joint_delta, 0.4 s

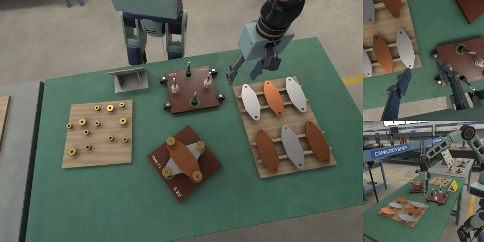R joints -65 37 -14 89 10 56 21, 344 445 141, 0 -1 -100, 44 -90 1, 69. Torso joints 393. Base. Camera 687 334 602, -31 -10 -94, -22 97 -3

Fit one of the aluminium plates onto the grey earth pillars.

R502632510343519517560500
